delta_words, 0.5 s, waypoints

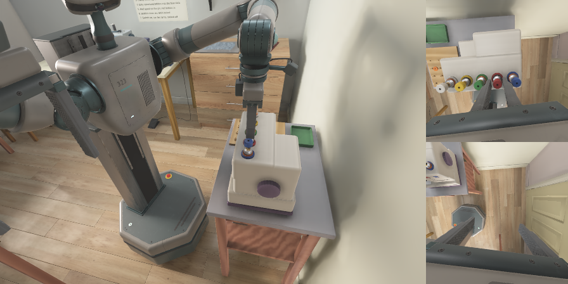R -249 222 187, 0 100 0, -44 0 -90, 128. L 86 395 496, 0 100 0, -16 0 -99, 32. Base. Camera 693, -5 66 75, 100 7 0

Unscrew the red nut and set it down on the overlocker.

R right 0 tipaway 0 L left 1 near 1 cw 60 B500500500
